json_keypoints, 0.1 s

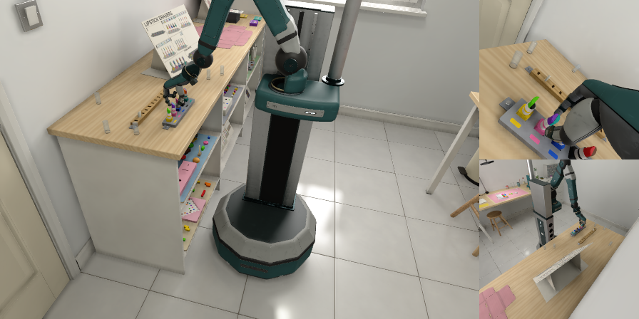R 112 -442 865, 4 -3 -100, 3 -100 3, 12, tips 15 28 125, 15 65 125, 6 44 72. Base. Camera 1215 59 1526, -77 -15 -62, -23 97 6
{"arm": {"points": [107.5, -438.5, 985.1, 111.5, -426.7, 864.7, 112.6, -458.3, 865.8], "thumb": [15.1, 28.1, 124.6], "index": [15.0, 65.5, 125.4], "middle": [6.1, 43.9, 71.9]}, "base": [0.0, 0.0, 0.000]}

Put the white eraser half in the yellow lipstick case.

{"arm": {"points": [107.6, -438.5, 990.0, 111.5, -426.7, 869.6, 112.5, -458.4, 870.7], "thumb": [15.3, 28.5, 124.6], "index": [14.6, 65.2, 125.4], "middle": [6.1, 43.9, 73.9]}, "base": [0.1, 0.0, 0.000]}
